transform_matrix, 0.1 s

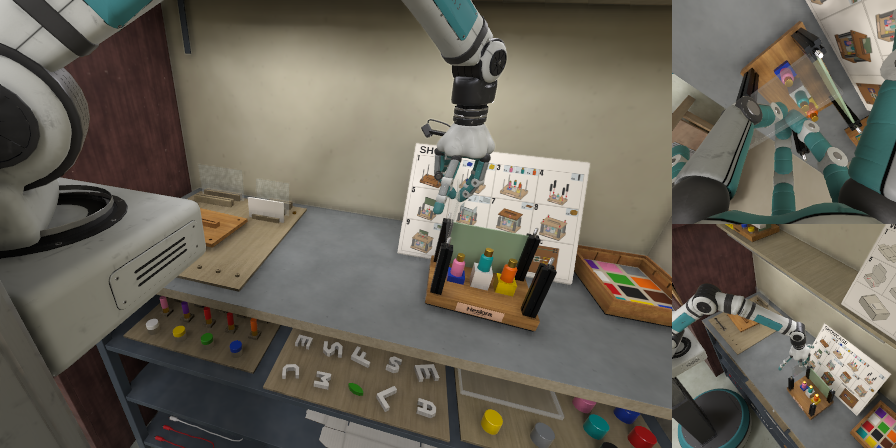R 534 -463 249, 7 -9 -99, -7 -99 9, 1, tips 0 -8 145, 111 -36 130, 5 7 147, -6 7 147, -112 -36 129. Base. Camera -142 -353 486, 87 20 -46, 25 -97 6
matrix: 0.995 -0.073 0.067 0.534 -0.066 -0.993 -0.093 -0.463 0.073 0.088 -0.993 0.249; gripper: 0.001; thumb: 0.000 -0.008 0.145; index: 0.111 -0.036 0.130; middle: 0.005 0.007 0.147; ring: -0.006 0.007 0.147; little: -0.112 -0.036 0.129
base: 0.000 0.000 0.000

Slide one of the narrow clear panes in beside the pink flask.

matrix: 0.995 -0.072 0.068 0.534 -0.066 -0.993 -0.093 -0.463 0.075 0.088 -0.993 0.247; gripper: 0.016; thumb: 0.000 0.015 0.127; index: 0.111 -0.036 0.129; middle: -0.009 -0.013 0.129; ring: 0.009 -0.013 0.129
